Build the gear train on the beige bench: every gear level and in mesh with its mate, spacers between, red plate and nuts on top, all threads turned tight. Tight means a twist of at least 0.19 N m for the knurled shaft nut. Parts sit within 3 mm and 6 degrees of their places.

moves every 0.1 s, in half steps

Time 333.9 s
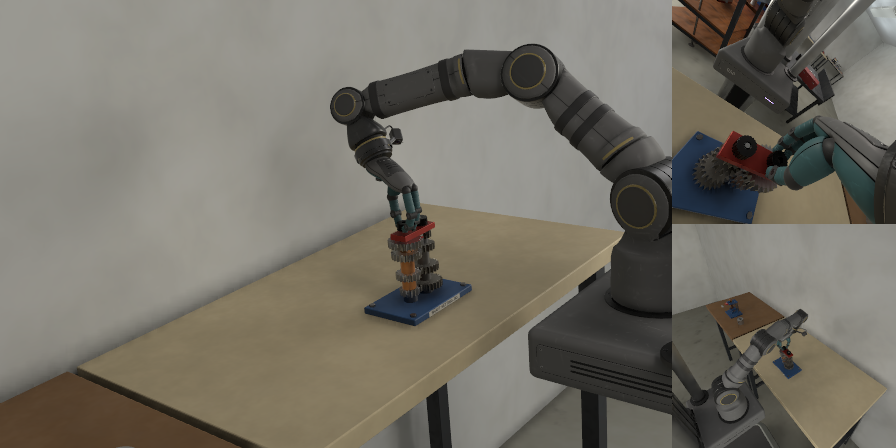C518 R513615603500600500545500411016t513524604i520553606m505553605e569557594

R498498499500640500500
R498498499500648500500
R497498498500650500500
R497498498500650500500
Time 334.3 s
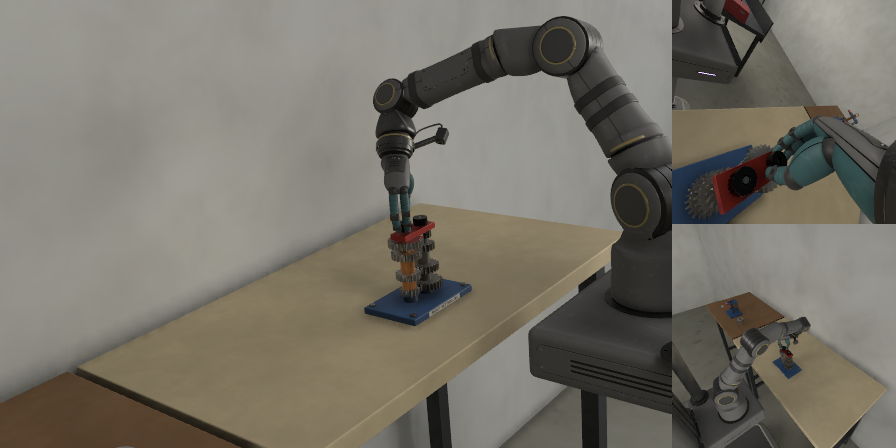C518 R513615603501600501467501405016t513524605i520552606m505553605e582546589

R497498500500650500500
R497498500500650500500
R497498500500650500500
R499498502502648501500
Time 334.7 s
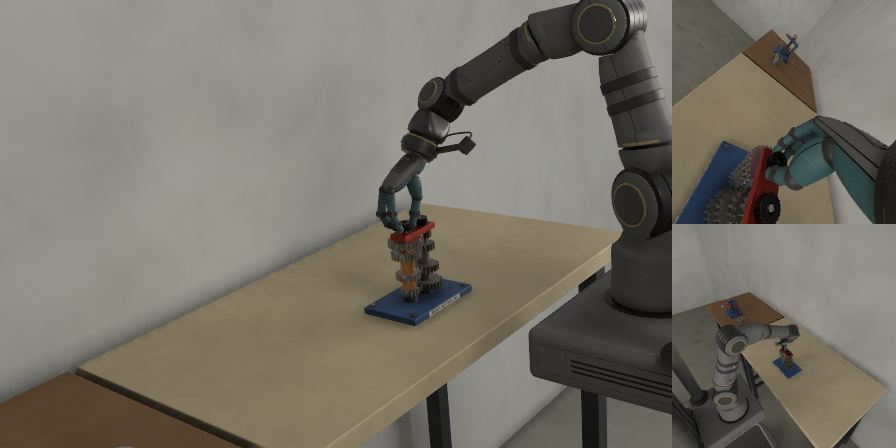C518 R513615603501600500408501462016t513523605i520552605m505552605e592537572

R499498502502634501500
R499498502502616501500
R499496502500602503500
R499496502500594503500e503500448
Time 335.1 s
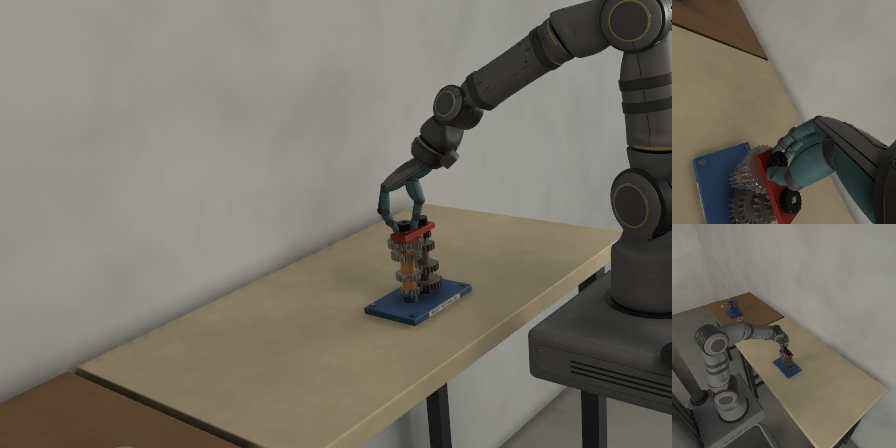C518 R513615603501600500405502531016t512524604i520552606m505553605e598535559

R499496502500594503500
R499498502500594503500e475506450
R499496502500602500500e460510446
R499494502502612501500
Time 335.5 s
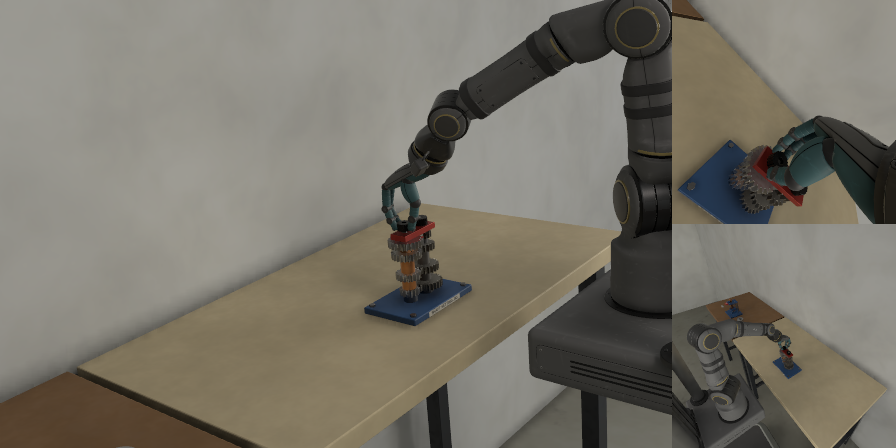C518 R513615603500600499433501574016t511524604i520552606m505554605e595535551

R499494502500624500500
R500496503502634501500
R500498503499642502500
R502498501499648502500
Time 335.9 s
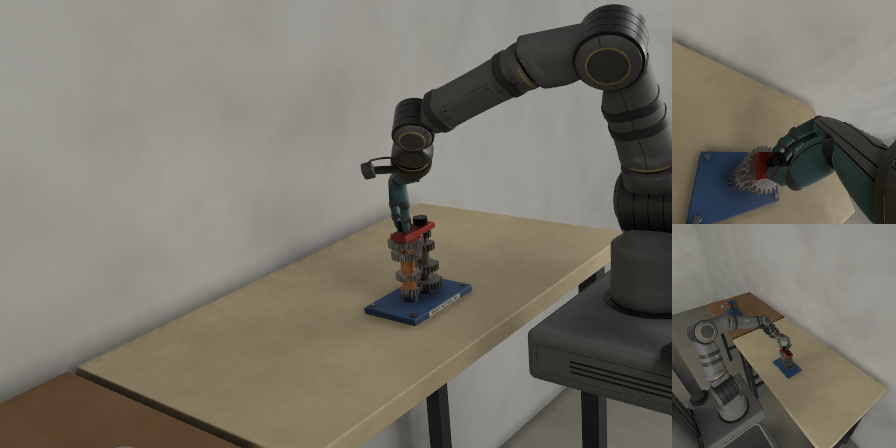C518 R513615603500600500499500600016t511524604i520552606m505554605e579543537

R502498501499650502500
R500498500500650500500e371592518
R500498500498650499500
R501496498497650500500e403572583
